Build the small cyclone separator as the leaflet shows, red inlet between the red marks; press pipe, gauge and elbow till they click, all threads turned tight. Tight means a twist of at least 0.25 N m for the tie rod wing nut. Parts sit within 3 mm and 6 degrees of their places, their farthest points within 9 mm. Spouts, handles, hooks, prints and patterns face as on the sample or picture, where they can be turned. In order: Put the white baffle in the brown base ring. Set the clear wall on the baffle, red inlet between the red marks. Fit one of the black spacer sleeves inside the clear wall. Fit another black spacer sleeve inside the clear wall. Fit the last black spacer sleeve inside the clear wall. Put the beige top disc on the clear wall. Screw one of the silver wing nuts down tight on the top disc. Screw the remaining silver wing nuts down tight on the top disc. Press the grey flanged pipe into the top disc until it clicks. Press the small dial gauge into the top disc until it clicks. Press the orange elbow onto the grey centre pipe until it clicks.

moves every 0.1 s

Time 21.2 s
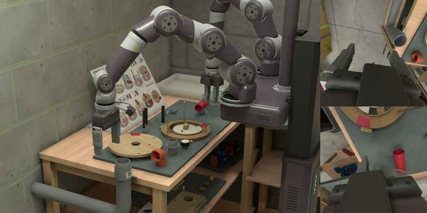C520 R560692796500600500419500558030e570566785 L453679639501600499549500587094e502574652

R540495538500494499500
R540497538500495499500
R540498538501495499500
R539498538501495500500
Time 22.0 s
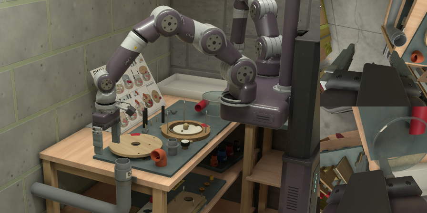C520 R588693823499600500412500547030e595567804 L453679639500600499549500587094e502574652

R508508507500499499500
R504505502
hold
hold
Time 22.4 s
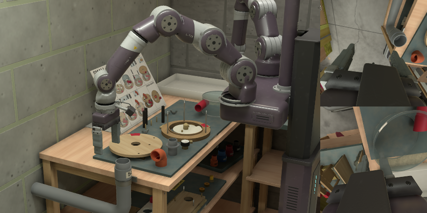C520 R590695825500600500411500546030e596570806 L453679639500600499549500587094e502574652

R500506499
R500515499
R500525500
R500532500
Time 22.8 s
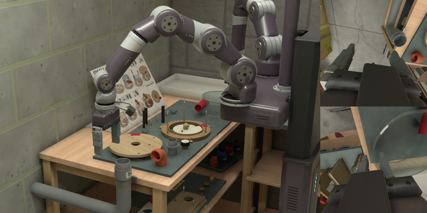C520 R590703824500600500411501546030e594575809 L453679639500600499549500587094e502574652

R501530500
R501523500
R501516500
R501511500
